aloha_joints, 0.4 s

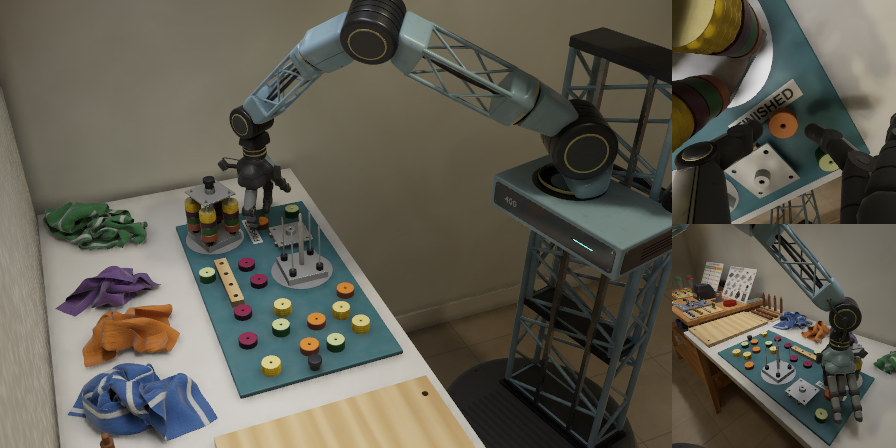R joints 34 57 -28 86 31 45 68, 524 -597 52, -2 -1 -100, -78 -63 2, 53, tips 0 -39 176, 30 125 157, 0 37 178, -30 123 158. Torso joints 571. Camera 1273 897 1104, -46 -70 -55, -83 55 0
[0.592, 0.998, -0.481, 1.504, 0.549, 0.786, 1.183, 0.35, 0.000, -0.039, 0.176, 0.030, 0.125, 0.157, 0.000, 0.037, 0.178, -0.030, 0.123, 0.158, 0.571]

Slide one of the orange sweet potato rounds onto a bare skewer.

[0.599, 1.020, -0.471, 1.500, 0.557, 0.765, 1.178, 0.26, 0.000, -0.030, 0.176, 0.030, 0.124, 0.158, 0.000, 0.030, 0.177, -0.030, 0.124, 0.157, 0.571]
